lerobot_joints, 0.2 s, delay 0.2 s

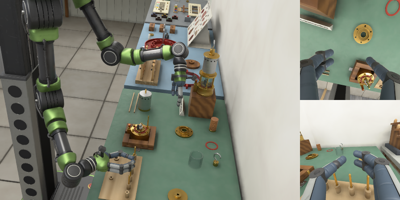R joints 58 -9 78 83 -108 -21, 439 -352 969, 98 19 0, 19 -98 -1, 16, tips 0 -17 145, 12 16 147, -12 16 146. L joints -8 23 86 38 -93 116, 609 79 1022, 0 0 -100, 19 -98 0, 74, tips 0 46 145, 12 -45 147, -12 -45 146. Torso joints 759. Base. Camera 532 -1344 1901, -3 84 -54, 99 9 8
{"right_j1.pos": 58.2, "right_j2.pos": -8.8, "right_j3.pos": 78.2, "right_j4.pos": 83.3, "right_j5.pos": -108.3, "right_j6.pos": -21.5, "right_grip.pos": 13, "right_thumb_x.pos": 0.0, "right_thumb_y.pos": -17.0, "right_thumb_z.pos": 145.1, "right_index_x.pos": 11.5, "right_index_y.pos": 16.1, "right_index_z.pos": 146.7, "right_middle_x.pos": -11.5, "right_middle_y.pos": 15.8, "right_middle_z.pos": 146.1, "left_j1.pos": -7.9, "left_j2.pos": 23.1, "left_j3.pos": 85.8, "left_j4.pos": 37.6, "left_j5.pos": -92.7, "left_j6.pos": 116.3, "left_grip.pos": 59, "left_thumb_x.pos": 0.0, "left_thumb_y.pos": 46.3, "left_thumb_z.pos": 145.5, "left_index_x.pos": 11.5, "left_index_y.pos": -45.1, "left_index_z.pos": 146.7, "left_middle_x.pos": -11.5, "left_middle_y.pos": -44.9, "left_middle_z.pos": 146.2, "t1.pos": 758.9, "forward.pos": 0.0, "left.pos": 0.0, "turn_left.pos": 0.0}

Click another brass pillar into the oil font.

{"right_j1.pos": 62.2, "right_j2.pos": -3.6, "right_j3.pos": 62.8, "right_j4.pos": 81.8, "right_j5.pos": -103.8, "right_j6.pos": -31.7, "right_grip.pos": 12, "right_thumb_x.pos": 0.0, "right_thumb_y.pos": -17.1, "right_thumb_z.pos": 145.1, "right_index_x.pos": 11.5, "right_index_y.pos": 16.2, "right_index_z.pos": 146.7, "right_middle_x.pos": -11.5, "right_middle_y.pos": 15.9, "right_middle_z.pos": 146.0, "left_j1.pos": -7.9, "left_j2.pos": 23.1, "left_j3.pos": 85.8, "left_j4.pos": 37.6, "left_j5.pos": -92.7, "left_j6.pos": 116.3, "left_grip.pos": 59, "left_thumb_x.pos": 0.0, "left_thumb_y.pos": 46.8, "left_thumb_z.pos": 145.4, "left_index_x.pos": 11.5, "left_index_y.pos": -45.2, "left_index_z.pos": 146.2, "left_middle_x.pos": -11.5, "left_middle_y.pos": -45.3, "left_middle_z.pos": 146.2, "t1.pos": 759.0, "forward.pos": 0.0, "left.pos": 0.0, "turn_left.pos": 0.0}
